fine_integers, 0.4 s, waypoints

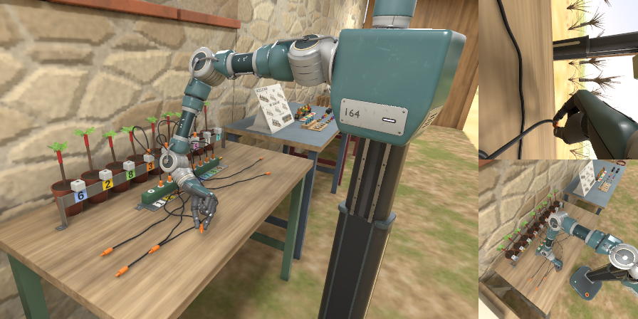R 251 -351 43, 49 49 -72, -68 73 3, 0, tips 5 34 125, 16 54 126, 7 45 63, -10 43 56, -22 42 51. Base. Camera 728 226 558, -68 -63 -37, -69 72 6
25143,-35078,4347,-8696,22554,3893,44,540,3438,12473,1617,5431,12595,650,4533,6285,-1006,4311,5577,-2202,4216,5070,0,0,0

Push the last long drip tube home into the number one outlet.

25180,-35092,1730,-8701,22562,3841,43,1138,4746,12169,1817,4282,12195,650,4524,6282,-1015,4317,5547,-2165,4227,5083,-19,-6,0
